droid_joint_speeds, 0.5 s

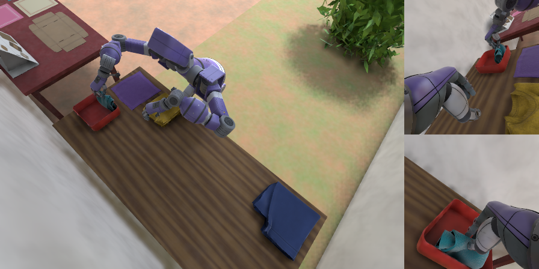R joints 120 67 -64 116 64 -80 47, 567 -267 127, 12 0 -99, 99 0 12, 2, tips 7 31 124, 21 47 125, 1 50 127, -13 47 122. L joints 135 60 -67 129 88 -68 33, 467 93 192, 15 -13 -98, -73 66 -20, 31, tips 15 -24 124, 21 -70 126, 4 -70 125, -12 -70 121. Torso joints 249. Base. Camera 774 669 1196, -37 -26 -89, -67 74 6

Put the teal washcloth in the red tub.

[-0.01, -0.15, -0.13, -0.29, 0.02, 0.05, -0.11, 1.00, 0.000, 0.000, 0.000, 0.000, 0.000, 0.000, 0.000, 0.000, 0.000, 0.000, 0.000, 0.000, 0.00, 0.00, 0.00, 0.00, 0.00, 0.00, 0.00, 0.68, 0.000, 0.000, 0.000, 0.000, 0.000, 0.000, 0.000, 0.000, 0.000, 0.000, 0.000, 0.000, 0.002, 0.000, 0.000, 0.000]
